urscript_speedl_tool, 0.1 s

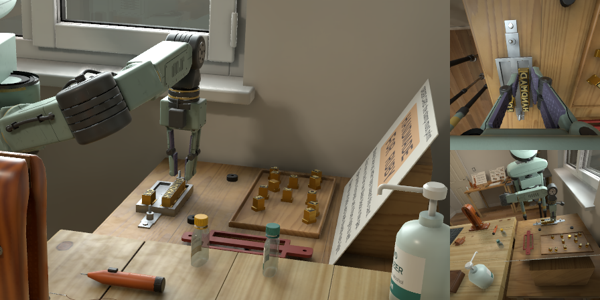R -69 522 1472, 0 100 0, 96 0 -27, 24. Base. Camera 585, 1 31 95, 100 -4 0

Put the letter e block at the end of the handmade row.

speedl(in_tool([0.003, 0.111, -0.025, 0.00, 0.00, 1.40]), a=5)
rq_move(205)
set_base([0.000, 0.000, 0.00])
